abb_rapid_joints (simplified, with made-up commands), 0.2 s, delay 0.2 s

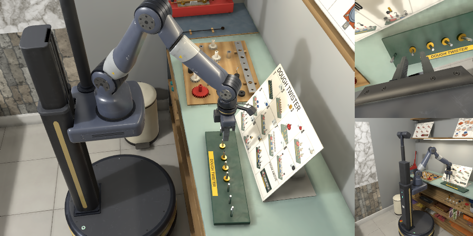R joints 30 39 85 0 55 -26, 464 -238 102, 0 -1 -100, -8 -100 1, 32. Torso joints 503. Base. Camera 192 -1176 1162, 7 70 -71, 99 -12 -2
MoveAbsJ [30.4,39.0,85.4,-0.3,55.3,-25.7], v10, fine, tool0;
g_MoveTo 32.2;
Set_torso [502.7];
Set_base [0.0,0.0,0.0];

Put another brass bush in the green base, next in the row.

MoveAbsJ [18.5,35.6,91.7,-0.1,52.5,-13.9], v300, fine, tool0;
Set_base [0.0,0.1,0.0];
